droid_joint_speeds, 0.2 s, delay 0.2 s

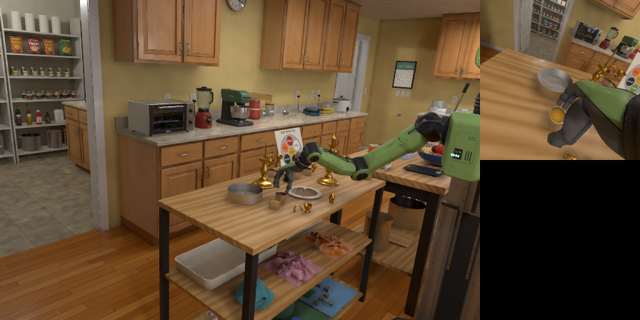R joints 27 38 86 -97 82, 544 -517 121, 23 -1 -97, -2 -100 0, 59, tips 15 10 124, 24 84 125, 7 84 125, -10 40 66. Torso joints 754. Base. Camera 1495 638 640, -51 -82 -26, -85 52 5

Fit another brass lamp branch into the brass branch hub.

[0.03, -0.02, -0.06, 0.03, -0.02, 0.38, 0.000, 0.000, 0.000, 0.000, 0.000, 0.000, 0.000, 0.000, 0.000, 0.000, 0.000, 0.000, 0.000, -0.282, -0.005, 0.19]
